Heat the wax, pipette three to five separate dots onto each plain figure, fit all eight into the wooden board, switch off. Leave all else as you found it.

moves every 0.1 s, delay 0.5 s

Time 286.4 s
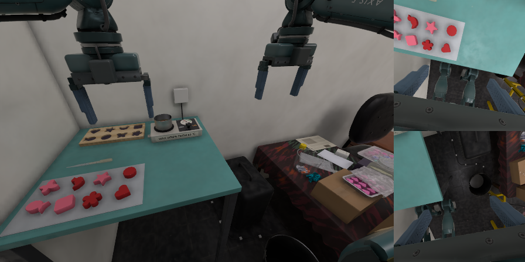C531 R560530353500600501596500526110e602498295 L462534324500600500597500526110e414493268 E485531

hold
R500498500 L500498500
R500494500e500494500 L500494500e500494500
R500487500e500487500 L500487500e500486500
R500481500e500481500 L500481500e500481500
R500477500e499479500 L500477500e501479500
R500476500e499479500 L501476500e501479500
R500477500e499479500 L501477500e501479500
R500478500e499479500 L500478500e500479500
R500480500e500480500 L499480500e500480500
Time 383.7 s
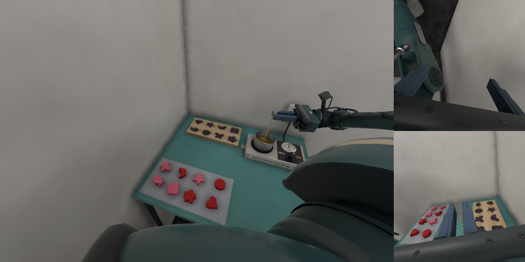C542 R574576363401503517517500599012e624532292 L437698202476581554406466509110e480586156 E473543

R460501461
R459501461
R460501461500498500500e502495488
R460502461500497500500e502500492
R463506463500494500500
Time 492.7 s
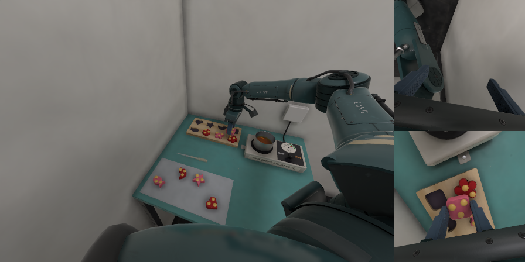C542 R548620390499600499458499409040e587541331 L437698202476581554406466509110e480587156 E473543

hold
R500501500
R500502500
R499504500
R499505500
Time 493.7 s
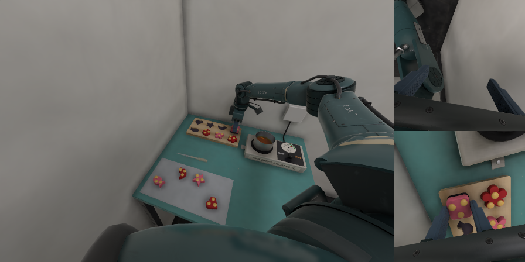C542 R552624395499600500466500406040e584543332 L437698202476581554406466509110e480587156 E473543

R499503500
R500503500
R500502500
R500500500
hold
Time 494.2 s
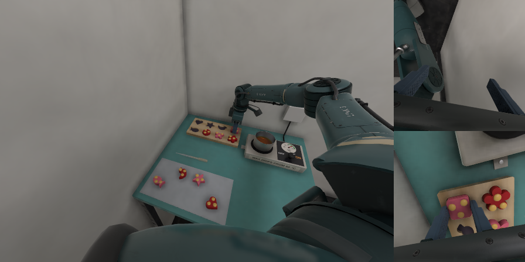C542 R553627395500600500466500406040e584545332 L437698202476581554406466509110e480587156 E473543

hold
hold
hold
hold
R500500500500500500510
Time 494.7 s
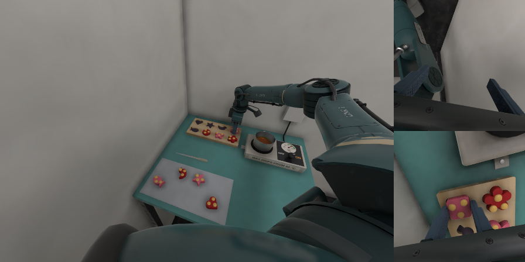C542 R552627395500600500466500406040e583545332 L437698202476581554406466509110e480587156 E473543

R500500500500500500508
hold
hold
hold
hold
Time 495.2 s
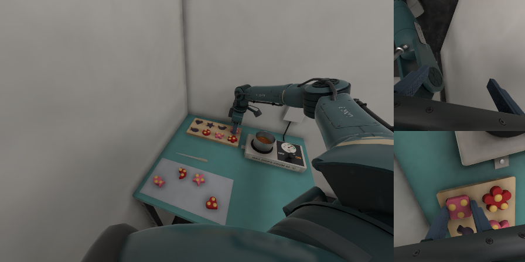C542 R552627395499600500466500406040e583545332 L437698202476581554406466509110e480587156 E473543

R499488499500499500500
R495478495500496500500
R485482485500488500500
R475493474499479500488
R465499465499471500500
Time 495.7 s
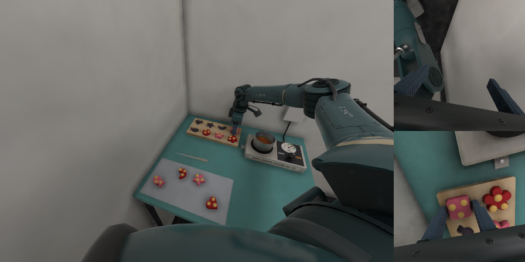C542 R552627395499600500466500406048e583545332 L437698202476581554406466509110e480587156 E473543

R459500459500466500500
R456500456500464500500
R455501455499464500500e491496505
R455501455499464500500
R456500455499464501500
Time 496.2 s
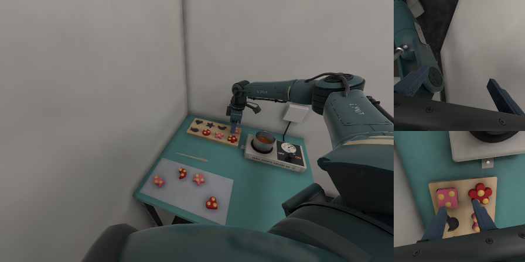C542 R544621387500600500488500401042e588541330 L437698202476581554406466509110e480587156 E473543

R455500455499463501500
R455501455499463500500
R456501456500464500500e466498511
R458501458500466501500
R464500463499471501500
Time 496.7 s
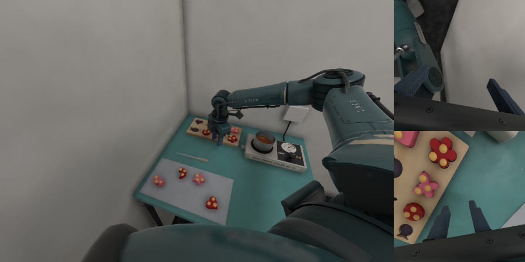C542 R521620362500600500554500416036e583539333 L437698202476581554406466509110e480586156 E473543

R471501470499476500500
R478500478500482500500
R485500486500489500500
R493500493499495500500
hold
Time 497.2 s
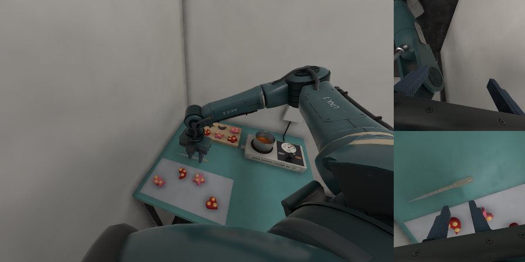C542 R497621338500600500595500468036e566540338 L437698202476581554406466509110e480587156 E473543

hold
R500509500500499501500
R500517499
R501519499
R501515500501500500500
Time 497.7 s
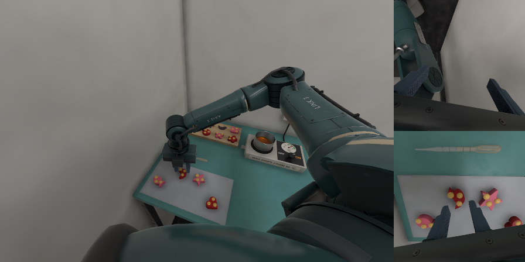C542 R489621329501600499600499491036e558540339 L437698202476581554406466509110e480587156 E473543

R500509499
hold
hold
R500500500500500500483
hold
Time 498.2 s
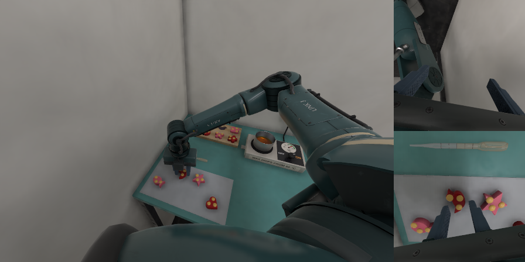C542 R489628329500600499600500492036e558544338 L437698202476581554406466509110e480587156 E473543

hold
hold
hold
hold
hold
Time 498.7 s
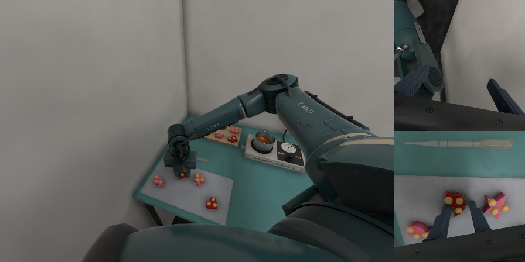C542 R489629329500600500600500492032e557545338 L437698202476581554406466509110e480587156 E473543

hold
R500488501
R501477502500501500500
R506476510500507500500
R513482519500515499500
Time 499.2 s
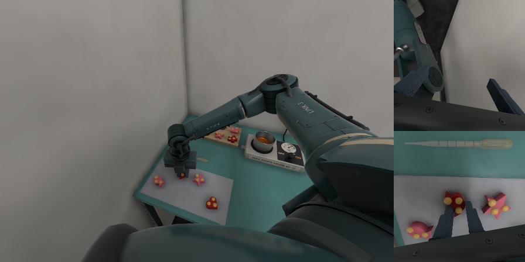C542 R489629329500600500600500492024e557545338 L437698202476581554406466509110e480587156 E473543

R519490530500524500500
R524497537500529500500e524496496
R528500544500534500500e522497496
R530500547500537499500
R531500548500538499500
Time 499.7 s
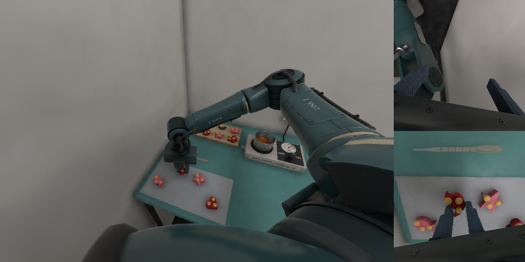C542 R491621332500600500599500485024e562540338 L437698202476581554406466509110e480587156 E473543

R532500549501538500500
R532501548501537500500
R531500548501537500500
R530500548501537499500
R530500547500537499500
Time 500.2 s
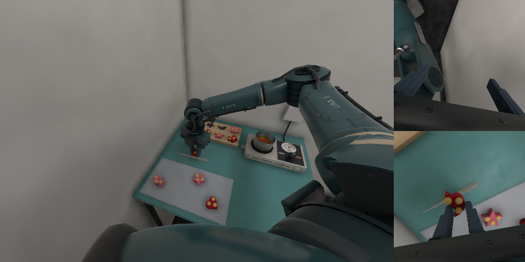C542 R505619354500600499573499431024e574539336 L437698202476581554406466509110e480586156 E473543

R528501544500535500500e490503503
R526500541501532500500e487504504
R522500535501527499500e485505503
R518501527501521499500e485506503
R511507518501513499500e486506502
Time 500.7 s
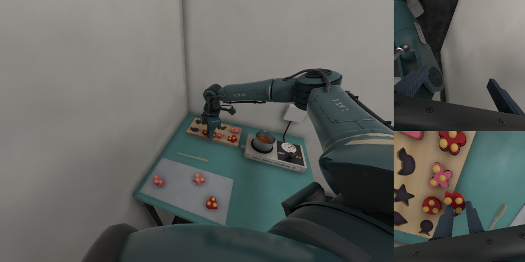C542 R521619381500600500509500400024e576541335 L437698202476581554406466509110e480586156 E473543

R506513510501507500500
R502510504
hold
R500500499
hold
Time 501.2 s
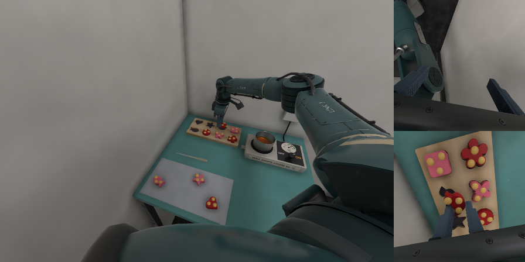C542 R533620400500600500459499409024e568545337 L437699202476581554406466509110e480587157 E473543

hold
R499502501500502500500
R499504501500504500500
R499505500500505500500
R500504500500504500500
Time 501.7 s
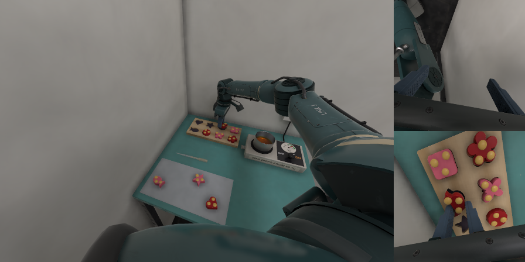C542 R534623401500600500456500410024e567546337 L437699202476581554406466509110e480587156 E473543

R499504500500503500500
R499504500
R499504500
R500503500
R500503500
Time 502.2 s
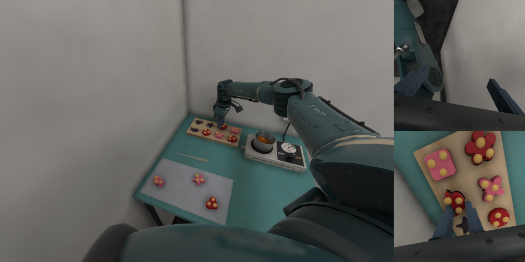C542 R534625401500600500451500413024e566547337 L437698202476581554406466509110e480587156 E473543

R500504500
R500503500
R500500500
hold
hold
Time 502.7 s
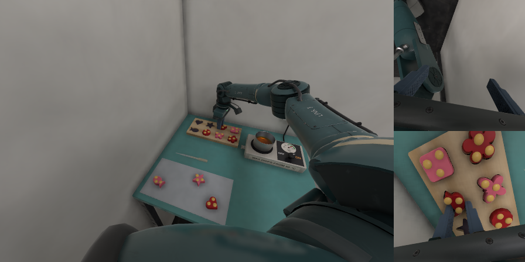C542 R534627401500600500449500414024e565548337 L437699202476581554406466509110e480587156 E473543

hold
hold
hold
R501500500500500500510
R501500500500500500508
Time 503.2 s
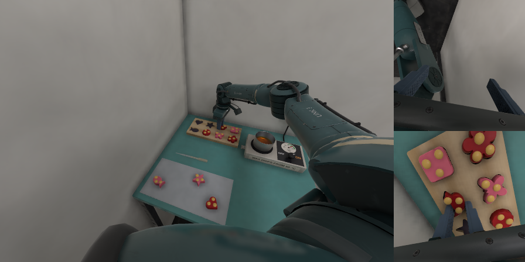C542 R534627401500600500450500414024e565548337 L437699202476581554406466509110e480587156 E473543

R500500500
hold
hold
hold
R499490498
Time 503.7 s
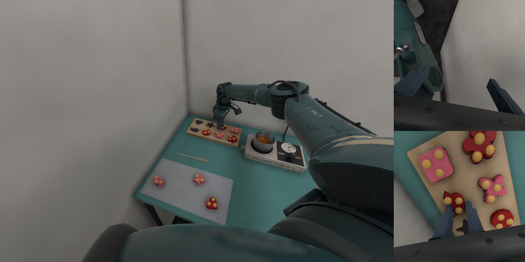C542 R534627401500600500449500414030e565548337 L437698202476581554406466509110e480587156 E473543

R497480493
R492482478500502500500
R486491462501503501526
R482497451501503502500
R480499446501504503500
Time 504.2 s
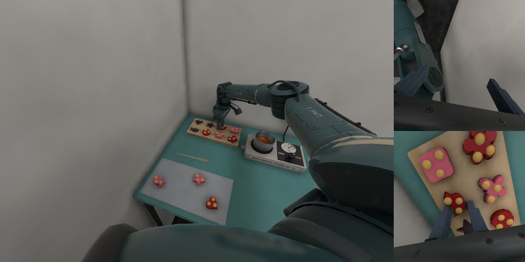C542 R534627401500600500450500414032e566547337 L437698202476581554406466509110e480587156 E473543

R479500444501504503500
R479501443501504502500
R479501444501504502500
R479500445501504503500
R478500444501504503500e503497499
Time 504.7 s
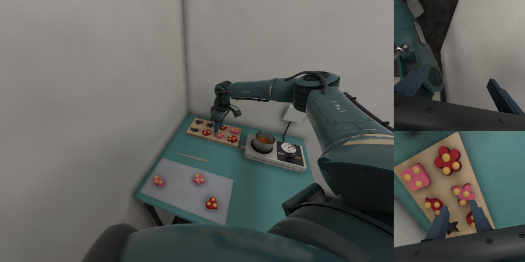C542 R527621384498600502446501416049e581540333 L437699202476581554406466509110e480587156 E473543

R479500444501505502500
R479500445501504502500
R481501448501504502500
R485501458501503502500
R489500471500502501500
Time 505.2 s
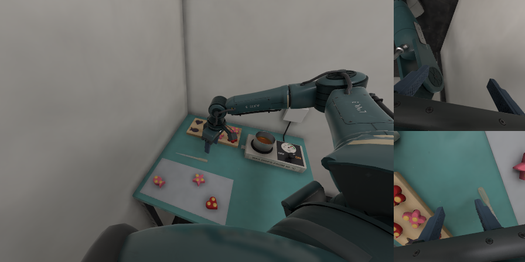C542 R516621353493600506440500420058e587539331 L437698202476581554406466509110e480587156 E473543

R494500484500502501500
R498500495
hold
hold
R499508502
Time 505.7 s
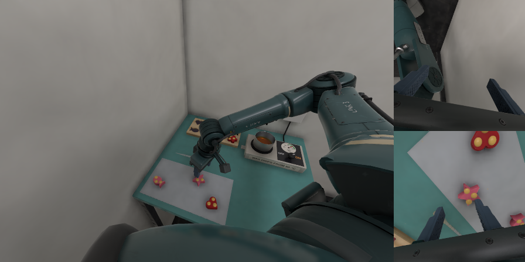C542 R507621327490599509435500424058e582541333 L437699202476581554406466509110e480587157 E473543

R498516504
R499519503e493506502
R499515502
R499508501
hold
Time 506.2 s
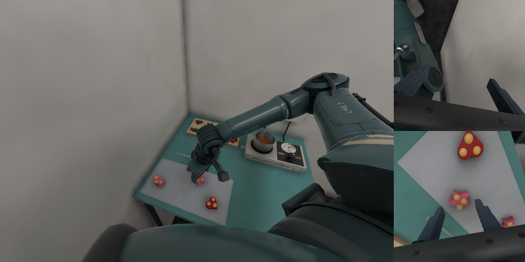C542 R506621325489599509433500425058e581542333 L437699202476581554406466509110e480587156 E473543

R500501500
R500500500500500499483
hold
hold
hold
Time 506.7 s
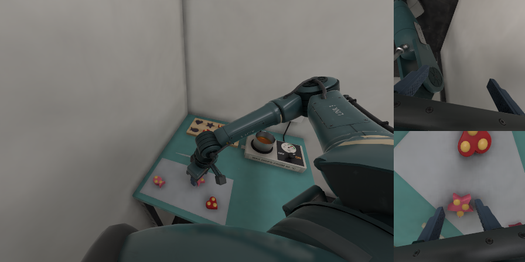C542 R505628326489599509434500425058e579544334 L437698202476581554406466509110e480587156 E473543

hold
hold
R500489500500500501496
R501479503
R503476517500499500500
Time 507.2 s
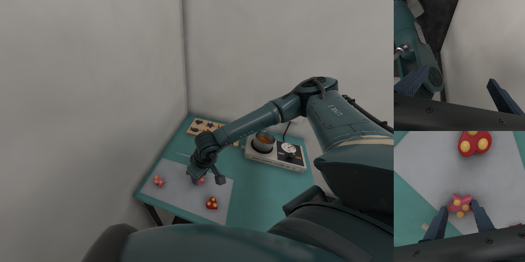C542 R505628326490599509434500425044e578544334 L437698202476581554406466509110e480587156 E473543

R506480533
R509489546
R511497553500499500500
R511500556e503496499
R511500557500499500500e498497501
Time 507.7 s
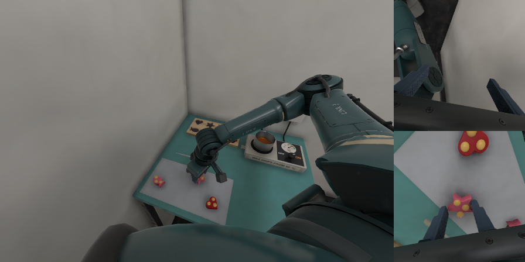C542 R506623327489599509434500425044e581541333 L437698202476581554406466509110e480587156 E473543

R511500556501498500500e493500503
R511501556e491501504
R511500556501499500500
R511500557500499500500
R511500556500498500500
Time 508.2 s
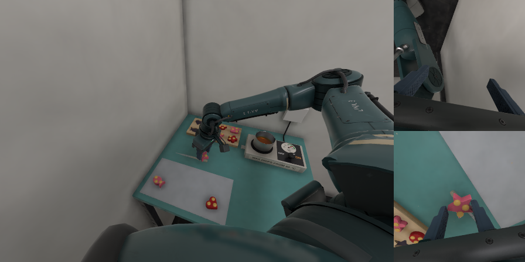C542 R511619354490599508435500424044e584538332 L437698202476581554406466509110e480587156 E473543

R511501555
R511501552501499500500
R509502546
R506508531
R503514515501499499500
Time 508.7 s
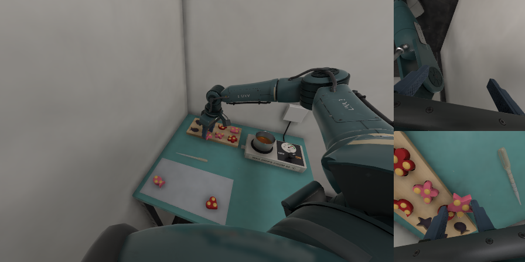C542 R516619384489599508437499422044e576541335 L437698202476581554406466509110e480587156 E473543

R502511506
hold
hold
hold
hold
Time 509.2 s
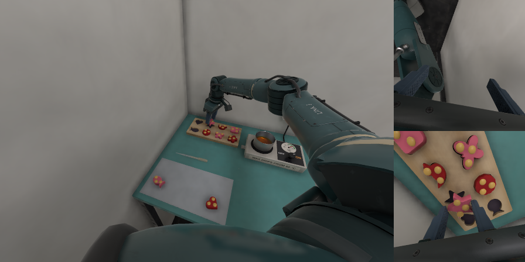C542 R520621406489599508438499421044e559548338 L437698202476581554406466509110e480587156 E473543

R500502500
R500504500500499500500
R500505499
R500505499500499500500
R501504500
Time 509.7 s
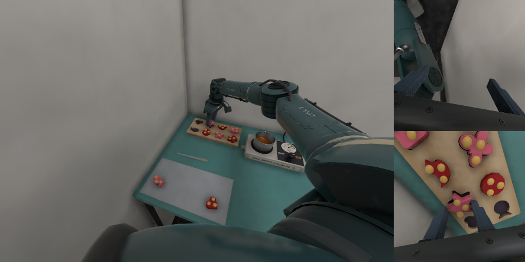C542 R521623407489599508439500421044e558549338 L437698202476581554406466509110e480587156 E473543

R500504500
R500505500
R500500500
hold
hold
